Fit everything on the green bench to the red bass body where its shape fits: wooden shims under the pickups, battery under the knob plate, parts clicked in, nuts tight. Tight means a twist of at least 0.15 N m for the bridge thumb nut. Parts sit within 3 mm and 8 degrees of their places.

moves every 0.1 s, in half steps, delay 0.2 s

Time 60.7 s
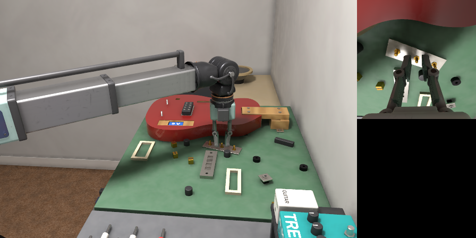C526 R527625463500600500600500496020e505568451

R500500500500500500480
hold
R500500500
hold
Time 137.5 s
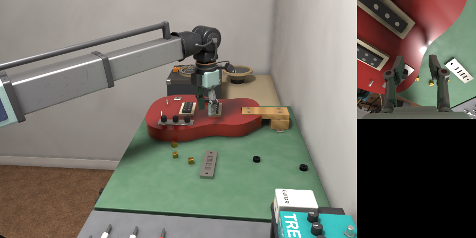C526 R517606482500600500561500421047e496551468

R497512403498448499500
R497514403498448499500
R497514403498448499500
R497516402500448500500
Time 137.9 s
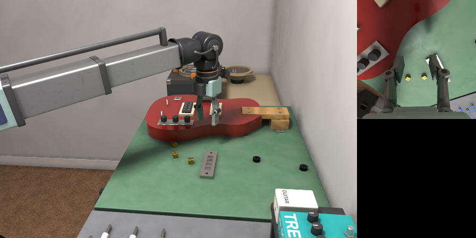C526 R517608466500600500581500442047e495553454

R496520401500448500500
R497526403500450500500
R496532410500458500500
R497538421500470500500
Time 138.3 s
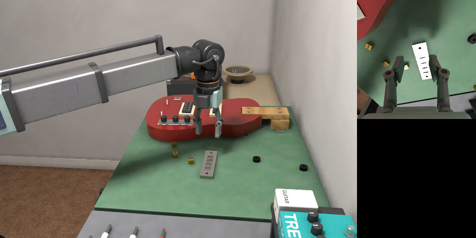C526 R516611450500600500594500467047e494556440

R498540444498482499500
R499538469
R499530488
R500520496
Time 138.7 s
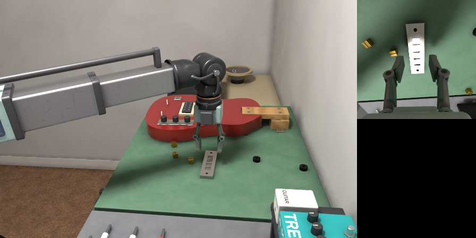C526 R516617440500600500598500480047e493561430

R500510500
R500504500
hold
hold
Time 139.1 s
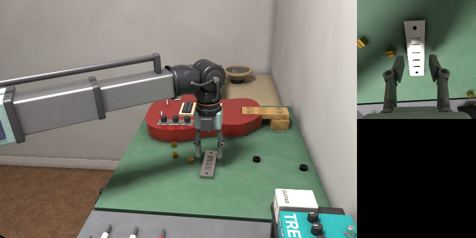C526 R516620440500600500598499480047e492563430

hold
R500508500
R499516502501500503500
R499526502
R499532502
R499530502500500500500
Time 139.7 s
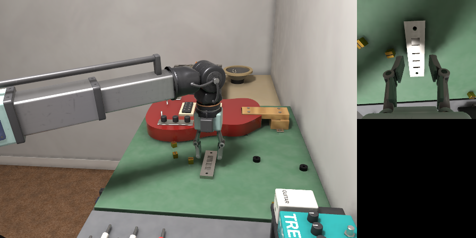C526 R516621440500600500598500480047e493565430

R500526500
R500518500
R500512500
hold
